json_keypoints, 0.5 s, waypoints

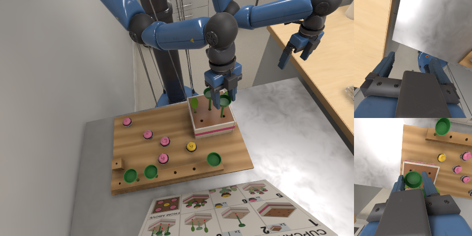R 547 170 225, 20 6 -98, 32 -95 0, 48. L 376 513 147, 0 0 -100, 21 -98 0, 94. Base. Camera 860 34 697, -52 -5 -86, 15 98 -15
{"right": {"points": [523.4, 162.8, 342.7, 536.4, 202.5, 225.3, 558.0, 138.4, 225.4]}, "left": {"points": [375.7, 512.8, 266.6, 387.4, 457.2, 146.5, 364.0, 568.8, 146.7]}, "base": [0.0, 0.0, 0.000]}

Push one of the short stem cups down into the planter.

{"right": {"points": [512.8, 177.0, 338.2, 525.6, 215.6, 220.7, 547.7, 154.8, 221.0]}, "left": {"points": [376.0, 512.3, 266.7, 387.6, 456.8, 146.6, 364.2, 568.3, 146.8]}, "base": [0.1, 0.0, 0.000]}
